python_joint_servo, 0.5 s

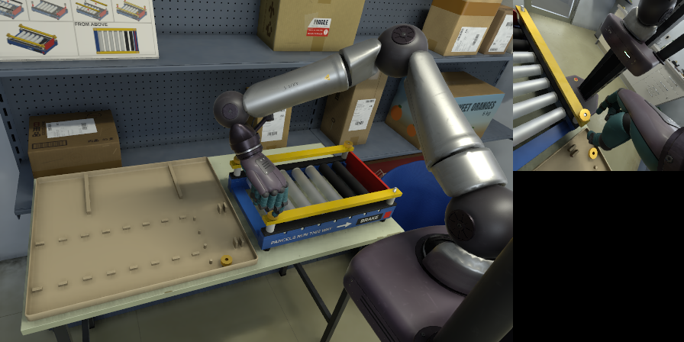R joints 4 64 62 90 143 -93 39, 379 208 152, 1 -1 -100, -87 -49 0, 23, tips 15 20 124, 15 72 126, 6 44 74, -10 41 66, -21 39 60. Torso joints 670. Base. Camera -156 539 710, 71 -38 -59, -39 -91 13
arm.servo_j([0.077, 1.111, 1.076, 1.580, 2.495, -1.626, 0.673])
arm.gripper.move(0.023)
arm.move_thumb(0.015, 0.020, 0.124)
arm.move_index(0.015, 0.072, 0.126)
arm.move_middle(0.006, 0.044, 0.074)
arm.move_ring(-0.010, 0.041, 0.066)
arm.move_little(-0.021, 0.039, 0.060)
torso.move(0.670)
base.move(0.000, 0.000, 0.000)

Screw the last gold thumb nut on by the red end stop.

arm.servo_j([0.158, 1.140, 1.102, 1.582, 2.620, -1.460, 0.995])
arm.gripper.move(0.014)
arm.move_thumb(0.015, 0.023, 0.125)
arm.move_index(0.015, 0.071, 0.126)
arm.move_ring(-0.010, 0.041, 0.067)
